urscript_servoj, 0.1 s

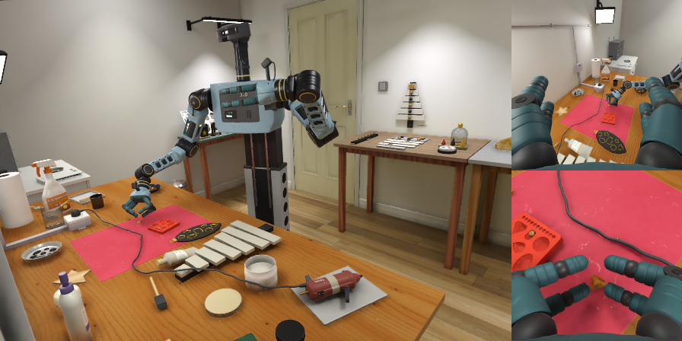R joints -8 28 3 93 58 -45 49, 511 -311 32, 66 33 -67, 45 -89 0, 15, tips 19 -16 109, 19 15 109, -19 16 109, -19 -16 109. L joints 49 41 -5 80 -57 89 -143, 529 227 512, 13 -99 -7, -99 -12 -3, 112, tips 19 66 131, 19 -66 131, -19 -66 131, -19 66 131. Torso joints 785. Base. Camera 1343 714 568, -84 -45 -29, -45 89 -7
servoj([-0.1455, 0.4924, 0.0445, 1.6169, 1.0100, -0.7807, 0.8478]) # right
rq_move(221) # right
set_thumb([0.019, -0.016, 0.109]) # right
set_index([0.019, 0.015, 0.109]) # right
set_middle([-0.019, 0.016, 0.109]) # right
set_ring([-0.019, -0.016, 0.109]) # right
servoj([0.8604, 0.7098, -0.0922, 1.3934, -0.9906, 1.5608, -2.5010]) # left
rq_move(0) # left
set_thumb([0.019, 0.066, 0.131]) # left
set_index([0.019, -0.066, 0.131]) # left
set_middle([-0.019, -0.066, 0.131]) # left
set_ring([-0.019, 0.066, 0.131]) # left
set_torso([0.785])
set_base([0.000, 0.000, 0.0000])

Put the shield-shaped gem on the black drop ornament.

servoj([-0.1093, 0.4734, 0.0194, 1.5392, 1.0226, -0.7492, 0.8003]) # right
set_index([0.019, 0.015, 0.108]) # right
set_ring([-0.019, -0.016, 0.108]) # right
servoj([0.8597, 0.7101, -0.0916, 1.3945, -0.9901, 1.5606, -2.5007]) # left
set_base([0.000, 0.000, 0.0002])
